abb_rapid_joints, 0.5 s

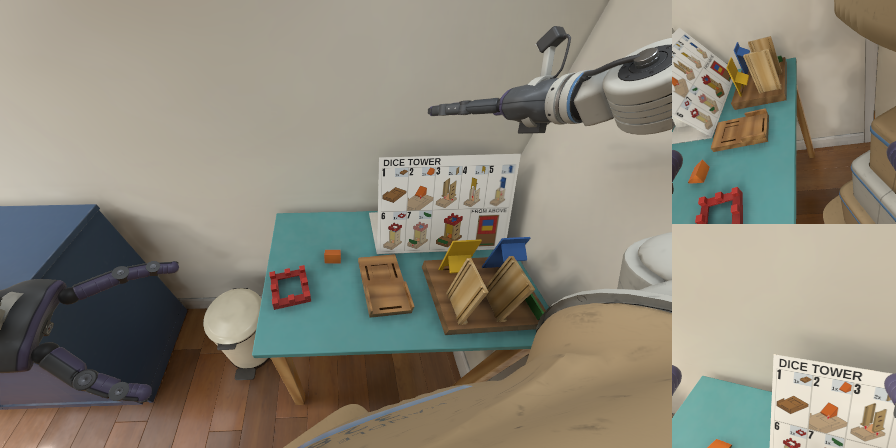R joints 63 118 -42 142 -45 -16 -131, 378 -493 484, 88 -12 -45, -20 -97 -14, 126, tips 0 -74 146, 0 74 147. L joints 66 45 -56 105 -65 36 126, 322 82 367, -29 -86 -43, -89 41 -21, 126, tips 0 75 146, 0 -74 147. Torso joints 582. Base. Camera 87 -43 692, 60 -35 -72, -50 -86 0
T_ROB_R: MoveAbsJ [62.7,117.9,-42.4,141.6,-44.9,-16.3,-130.8], vmax, fine, tool0;
T_ROB_R: g_MoveTo 126.1;
T_ROB_R: Set_thumb [0.0,-74.4,146.1];
T_ROB_R: Set_index [0.0,73.6,146.7];
T_ROB_L: MoveAbsJ [66.0,44.5,-56.0,105.1,-65.1,36.4,125.9], vmax, fine, tool0;
T_ROB_L: g_MoveTo 126.1;
T_ROB_L: Set_thumb [0.0,74.6,146.0];
T_ROB_L: Set_index [0.0,-74.1,146.5];
Set_torso [581.7];
Set_base [0.0,0.0,0.0];

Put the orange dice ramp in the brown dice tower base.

T_ROB_R: MoveAbsJ [62.9,118.4,-42.3,142.1,-44.9,-16.2,-130.5], vmax, fine, tool0;
T_ROB_L: MoveAbsJ [65.8,44.9,-55.7,105.7,-64.9,36.4,126.1], vmax, fine, tool0;
Set_base [38.3,-18.7,1.5];
